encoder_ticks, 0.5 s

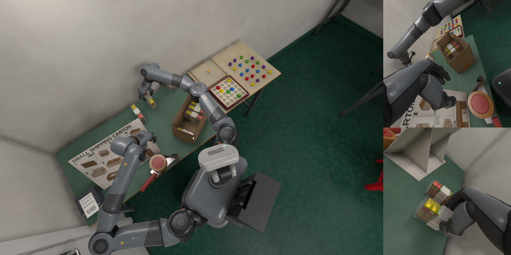R joints 77 53 -72 44 125 -71 -67, 709 -319 915, 0 -1 -100, 40 92 -1, 32, tips 16 23 123, 26 71 125, 6 72 125, -13 41 57. L joints 79 60 -50 125 107 -73 -3, 431 -8 1079, -1 9 -100, -5 99 9, 43, tips 17 -17 123, 26 -77 125, 6 -77 124, -13 -40 67. Torso joints 602. Base. Camera 79 119 1968, 21 -33 -92, -87 -49 -2
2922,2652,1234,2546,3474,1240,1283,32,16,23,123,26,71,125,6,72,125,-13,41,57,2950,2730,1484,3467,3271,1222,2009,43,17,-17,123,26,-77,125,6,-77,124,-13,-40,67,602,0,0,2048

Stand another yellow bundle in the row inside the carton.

2949,2821,1258,2778,3518,1187,1340,17,18,41,119,25,61,123,6,63,121,-13,42,56,2951,2732,1484,3469,3272,1223,2010,44,17,-17,123,26,-77,125,6,-77,124,-13,-40,67,601,0,0,2048
